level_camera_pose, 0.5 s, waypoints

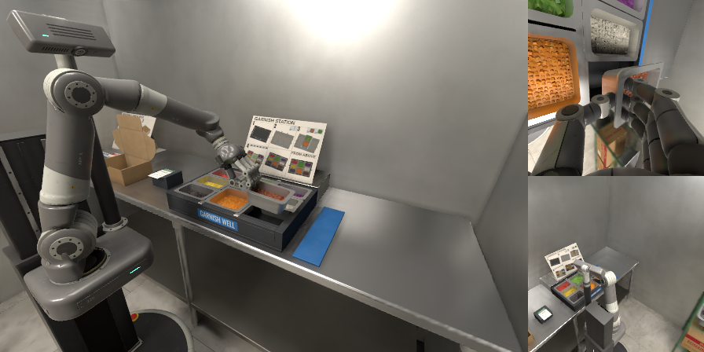R -52 390 798, 57 77 -30, 68 -64 -36, 0, tips 0 -9 172, 30 13 177, 0 12 177, -30 13 177. Base. Camera 572, 0 40 92, 100 -1 0
R487597450557577470568436464000t500500500i500500500m500500500r500500500 B500500500

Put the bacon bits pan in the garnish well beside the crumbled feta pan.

R488599447557576467566435462000t500515493i500488494m500486493r500486493 B500500501
